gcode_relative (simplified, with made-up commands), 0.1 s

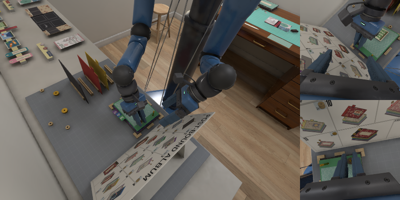R 449 182 81, 0 50 -87, 100 0 0, 16. L 399 254 198, 56 -32 -76, -76 -56 -32, 94. Base. Camera 651 390 670, -43 -37 -82, -74 67 8

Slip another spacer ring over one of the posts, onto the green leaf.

T1 G91 G1 X-0.1 Y0.0 Z-2.4 A0.0 B0.0 C0.0 S8.2
